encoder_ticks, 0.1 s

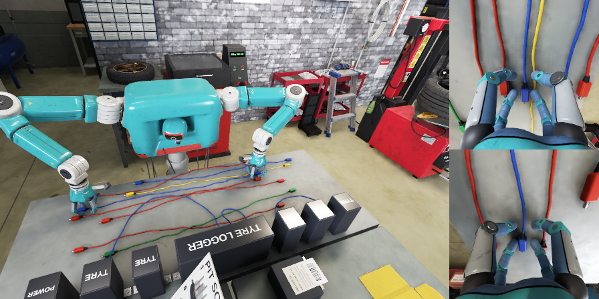R joints 90 98 -116 135 77 -60 102, 291 -409 834, 0 -7 -100, 70 -72 5, 36, tips 0 -25 123, 25 0 123, 0 24 123, -25 0 123. L joints 64 89 -82 138 79 -66 109, 301 333 836, 0 -4 -100, -72 -70 2, 36, tips 0 25 123, 25 0 123, 0 -25 123, -25 0 123. Torso joints 400. Base. Camera 1008 -126 1591, -74 30 -60, 34 94 6
3076,3158,727,3588,2923,1364,3208,36,0,-25,123,25,0,123,0,24,123,-25,0,123,2781,3066,1120,3615,2946,1293,3285,36,0,25,123,25,0,123,0,-25,123,-25,0,123,400,0,0,2048

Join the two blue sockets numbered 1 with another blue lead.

3075,3159,726,3587,2922,1364,3204,33,0,-20,123,20,0,123,0,21,123,-20,0,124,2785,3056,1119,3614,2939,1278,3296,33,0,20,123,20,0,123,0,-20,123,-21,0,123,400,0,0,2048
